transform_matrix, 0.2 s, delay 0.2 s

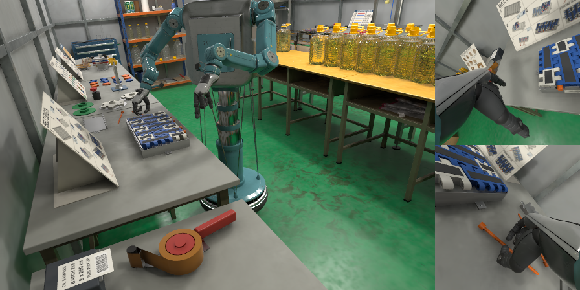R 338 -364 857, 1 2 -100, 92 -40 0, 7, tips 18 31 106, 18 63 108, 6 43 74. L 603 120 996, 0 0 -100, -100 9 0, 72, tips 16 12 123, 15 -105 124, 7 -43 74. Base. Camera 1590 566 1365, -83 -34 -43, -34 94 -8
right matrix: 0.403 0.915 0.005 0.338 0.915 -0.403 0.019 -0.364 0.019 -0.003 -1.000 0.857; gripper: 0.007; thumb: 0.018 0.031 0.106; index: 0.018 0.063 0.108; middle: 0.006 0.043 0.074
left matrix: -0.090 -0.996 0.000 0.603 -0.996 0.090 0.002 0.120 -0.002 0.000 -1.000 0.996; gripper: 0.072; thumb: 0.016 0.012 0.123; index: 0.015 -0.105 0.124; middle: 0.007 -0.043 0.074
base: 0.000 0.000 0.000

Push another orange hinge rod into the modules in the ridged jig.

right matrix: 0.403 0.915 0.007 0.338 0.915 -0.403 0.018 -0.364 0.019 -0.001 -1.000 0.851
left gripper: 0.071; middle: 0.007 -0.043 0.075
